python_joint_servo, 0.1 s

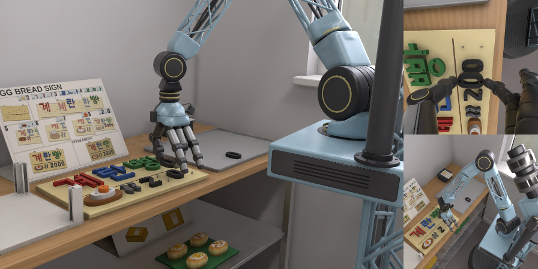R joints 22 35 45 127 -44 35 -113, 550 134 78, 0 0 -100, -98 21 0, 56, tips 0 -41 176, 30 109 169, 0 38 177, -30 109 169. Torso joints 531. Camera -266 1140 490, 55 -80 -25, -82 -58 3
arm.servo_j([0.384, 0.606, 0.778, 2.213, -0.773, 0.612, -1.965])
arm.gripper.move(0.056)
arm.move_thumb(0.000, -0.041, 0.176)
arm.move_index(0.030, 0.109, 0.169)
arm.move_middle(0.000, 0.038, 0.177)
arm.move_ring(-0.030, 0.109, 0.169)
torso.move(0.531)

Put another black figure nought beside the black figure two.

arm.servo_j([0.325, 0.637, 0.762, 2.204, -0.815, 0.599, -1.938])
arm.gripper.move(0.042)
arm.move_thumb(0.000, -0.038, 0.175)
arm.move_middle(0.000, 0.034, 0.177)
